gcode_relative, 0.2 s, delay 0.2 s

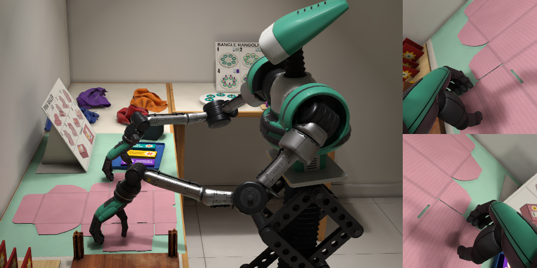R 586 -259 820, -14 2 -99, 99 -8 -15, 51, tips 15 14 124, 21 81 126, 4 79 125, -12 80 122, -27 82 109. L 622 160 820, -15 1 -99, -98 10 15, 51, tips 15 -15 124, 21 -81 126, 4 -80 125, -12 -80 122, -27 -82 109. Base. Camera 627 1631 1688, -17 -92 -35, -99 17 3

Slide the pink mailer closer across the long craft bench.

T1 G91 G1 X-23.4 Y1.9 Z0.4 A0.0 B0.0 C0.0 S49.9
T1 M100 (index) 0.0 -1.2 -1.0
T2 G91 G1 X-23.6 Y1.8 Z0.1 A0.0 B0.0 C0.0 S49.7
T2 M100 (index) 0.0 1.1 -1.0
